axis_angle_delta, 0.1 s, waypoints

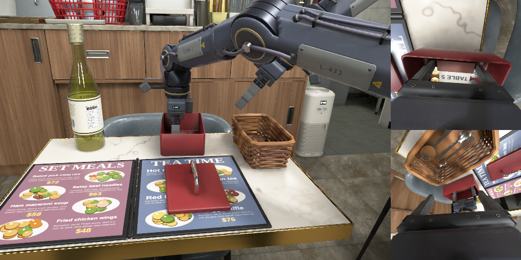R 541 123 964, 52 28 -81, -48 88 0, 110. L 691 246 831, 2 3 -100, 82 -58 0, 102. Camera 64 668 1163, 73 -57 -38, -61 -79 2

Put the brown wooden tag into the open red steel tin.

right position: 0.0 0.0 0.0; rotation: -0.85 0.48 0.22 0.4
left position: 0.0 0.0 0.2; rotation: 0.10 -0.29 0.95 0.6
